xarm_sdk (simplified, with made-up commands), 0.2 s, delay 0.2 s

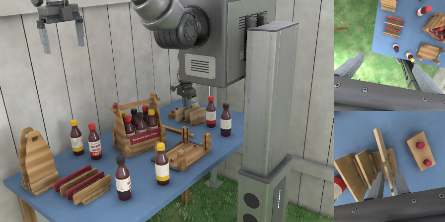R 513 -349 69, 0 -1 -100, 99 -16 0, 24. L 357 450 573, 0 0 -100, 0 -100 0, 110. Base. Camera -541 1003 741, 62 -69 -37, -76 -65 -5
right.set_servo_cartesian([512.9, -348.5, 68.6, 179.8, 0.3, 80.7])
right.set_gripper_position(186)
left.set_servo_cartesian([357.4, 450.2, 572.6, 180.0, 0.0, 0.0])
left.set_gripper_position(850)
base.move(0.0, 0.0, 0.0)

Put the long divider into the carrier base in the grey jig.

right.set_servo_cartesian([512.1, -348.1, 65.8, 179.7, 0.3, 80.7])
right.set_gripper_position(1)
left.set_servo_cartesian([357.3, 450.6, 572.5, 180.0, 0.0, 0.0])
